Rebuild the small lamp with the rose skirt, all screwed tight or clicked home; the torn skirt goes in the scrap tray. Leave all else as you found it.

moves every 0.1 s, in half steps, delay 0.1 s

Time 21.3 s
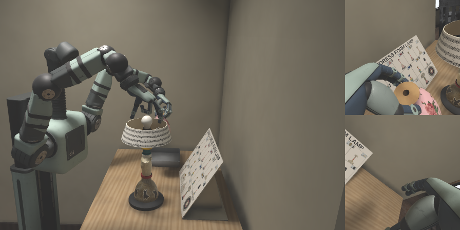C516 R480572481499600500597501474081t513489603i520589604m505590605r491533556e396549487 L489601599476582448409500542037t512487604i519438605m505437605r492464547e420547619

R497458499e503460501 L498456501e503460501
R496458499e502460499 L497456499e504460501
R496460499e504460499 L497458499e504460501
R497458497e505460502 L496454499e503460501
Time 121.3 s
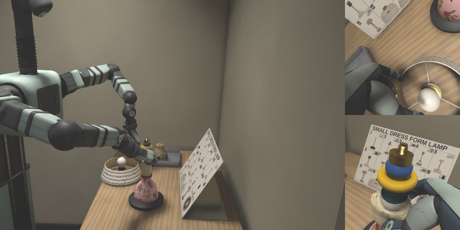C516 R476638535499580559600501501041t513509605i521564605m505562605r492537547e424576445 L448650595451586491415450484044t512500605i513422605m505463563r492466555e418555639

Lt500509499i506491499m499463540
Lt500508499i506493499m501451532
Lm501459514
Lm501476502
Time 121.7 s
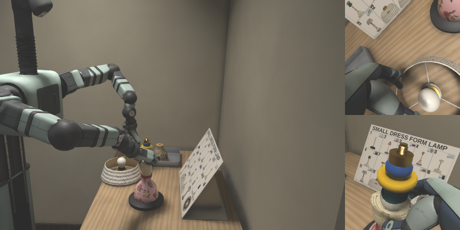C516 R476638535499580559600501501041t513509605i521564605m505562605r492537547e424576445 L448650595451586491415450484077t512509604i519413605m505425606r492466555e418555639

Lm500491499
hold
Rt500519497 L496500498t500494502i500502501m500501500
L492510498t500491501i500505501m500505500
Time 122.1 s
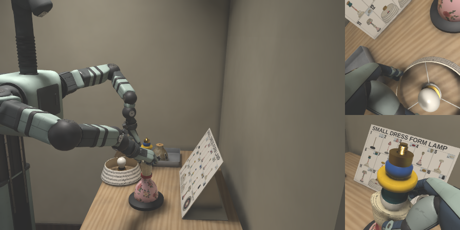C516 R476638535499580559600501501041t513509605i521564605m505562605r492537547e424576445 L448650595451587491415450484080t512510603i520411604m505411605r492466555e418555639

L486524497i500508501m500509500
L480536495i500510500m500511500
L476544495t500496500i500504500m500505500
L476544495t500495500i500504500m500505500
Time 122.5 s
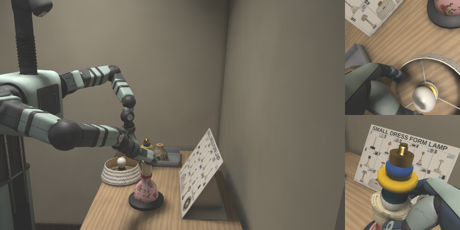C516 R476638535499580559600501501041t512509605i521564605m505562605r492537547e424576445 L445656594450586491415450485067t512501604i520421605m505421605r492466555e419557638

L476538495t500497500i500501500m500501500
L480530497t500493500i500504500m500504500r500500499
L484524497t500499500i500501500m500502500r499500500
L490512497t500496500i500501500m500502500r499500500
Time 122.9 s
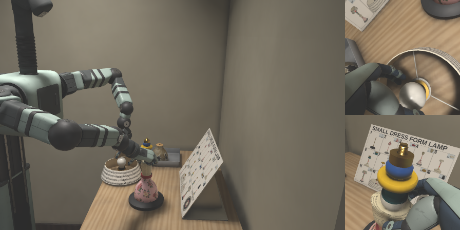C516 R476638535499580559600501501041t512509605i521564605m505562605r492537547e424576445 L441664594451586491415450485059t512495605i520424605m505424605r492466555e421561637

L494502498t500502500i500501500r500500501
Li500501500
Lt500502500
Rt501515498i499494499m500494498 Lt500498500i500501500m500502500
Rt500505500i500498500m500498500 Lt500495500i500504500m500505500
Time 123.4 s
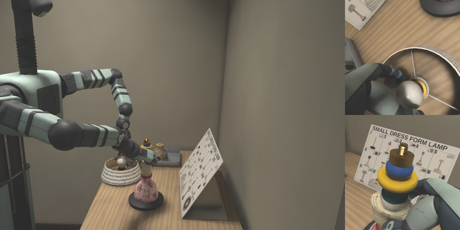C516 R476638535499580559600501501041t512509605i521564605m505562605r492537547e424576445 L440665594451586491415450485059t512496605i520425605m505425605r492466556e421562637

Rt500499500i500501500m500501500 Li500504500
Lt500496500i500504500m500505500
Ri500501500m500501500 Lt500496500i500505500m500505500
Rt501500500i500501500m500501500 Lt500496500m500505500
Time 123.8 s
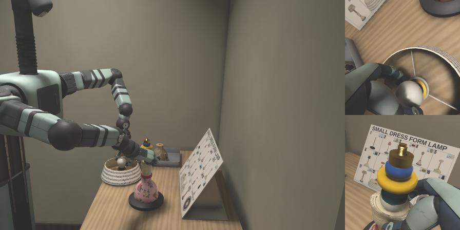C516 R476638535499580559600501501044t512507605i521565605m505563605r492537547e424576445 L440665594451586491415450485049t512491605i520429605m505431605r492466556e421562637

Rt500498500i500503500m500503500 Lt500496500i500505500m500505500
Rt500494500i500508500m500509500r500499502 Lt500501500i500505500m500505500
Rt500491500i500511500m500512500r500498505 Li500505500m500505500
Ri499511500m500512500r500498505 Li500505500m501500500
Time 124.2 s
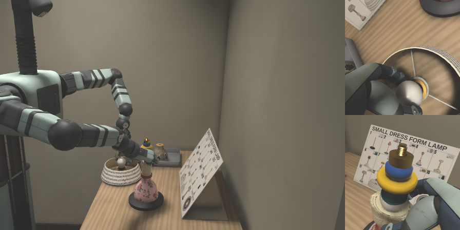C516 R476638535499580559600501501053t512504605i521570606m505569605r492536548e424576445 L440665594451586491415450485042t512490605i520435606m505436606r492466556e421562637

Rt500497500r500498505 Li500505500
Rt500501500r500499504 Lt500496500i500501500m500502500
Lt501489499i499504499m500506499r500500498
Lt501482498i499507499m499509498
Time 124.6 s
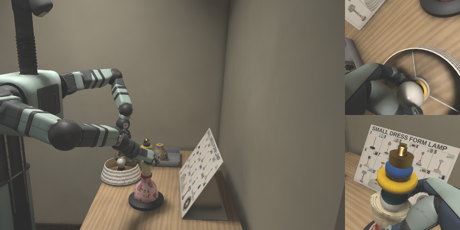C516 R476638535499580559600501501067t512499605i520579606m505578605r492534554e424576445 L440665594451587491415450485041t512491605i520437606m505437606r492466556e421562637

R498496496 L498496498t501484498i499508498r500500497
R499486490 L498482500500496500500t501488499i499506499m500506498e490500507
R497472478 L498462500500490500500r500500498
R492452461504500500500 L500434498500480500500r500500498
